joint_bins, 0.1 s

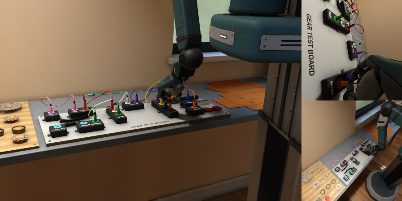R joints 66 67 131 -62 -38, 206 -357 61, -26 -34 -91, 80 -60 0, 0, tips 18 35 106, 20 54 109, 6 44 72. Torso joints 823. Base. Camera 338 751 426, -5 -95 -31, -100 4 2

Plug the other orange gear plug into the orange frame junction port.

128 129 127 128 128 0 128 128 128 128 128 128 128 128 126 128 128 128 128
